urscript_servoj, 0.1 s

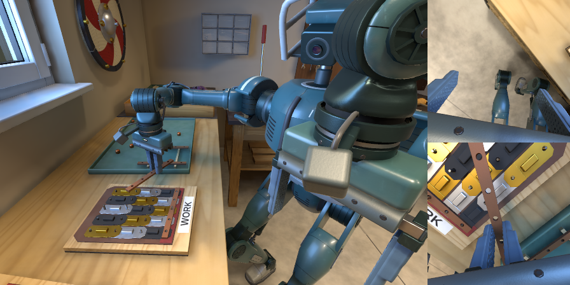R joints 88 49 -76 105 -87 103 32, 444 -220 91, -1 0 -100, 41 -91 -1, 13. L joints 143 47 -120 99 -55 97 -135, 415 243 250, 0 0 -100, 0 -100 0, 110. Torso joints 243. Base. Camera 613 307 455, -52 -72 -46, -82 58 2
servoj([1.5339, 0.8636, -1.3265, 1.8402, -1.5238, 1.7924, 0.5589]) # right
rq_move(226) # right
servoj([2.4953, 0.8119, -2.0890, 1.7293, -0.9540, 1.6860, -2.3520]) # left
rq_move(0) # left
set_torso([0.243])
set_base([0.000, 0.000, 0.0000])

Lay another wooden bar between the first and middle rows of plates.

servoj([1.5344, 0.7677, -1.3360, 1.7650, -1.5514, 1.7824, 0.4137]) # right
rq_move(255) # right
set_base([0.000, 0.000, -0.0001])
